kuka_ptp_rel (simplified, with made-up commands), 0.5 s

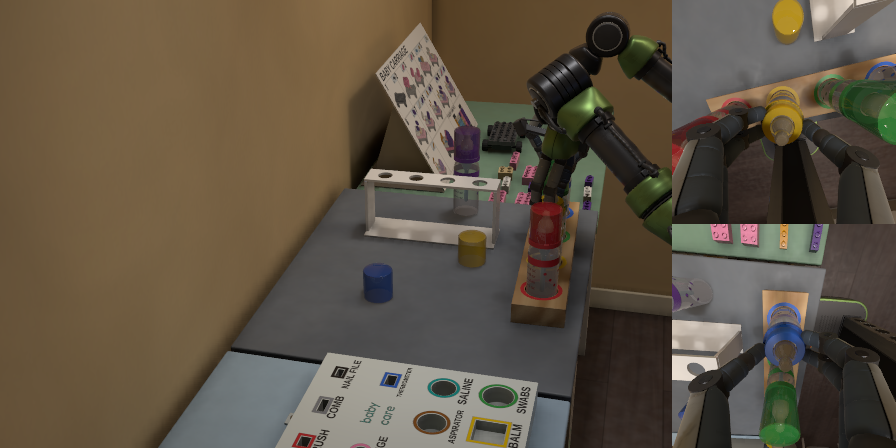R joints 7 -15 140 11 -86 167, 388 -237 155, 0 1 -100, -99 -17 0, 36, tips 0 -27 145, 12 26 147, -12 26 146. L joints -33 2 123 37 -103 118, 383 -43 153, 12 -3 -99, -30 -95 -1, 36, tips 0 26 145, 12 -27 146, -12 -27 146. Torso joints 644. Base. Camera 285 1402 831, 28 -85 -45, -96 -29 -5

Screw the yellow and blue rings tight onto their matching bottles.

R: PTP_REL {A1 8.80, A2 5.14, A3 -4.43, A4 28.56, A5 -18.26, A6 -39.26}
R: GRIP(21.1)
L: PTP_REL {A1 -4.47, A2 -3.34, A3 5.64, A4 -15.45, A5 14.40, A6 25.86}
L: GRIP(21.2)
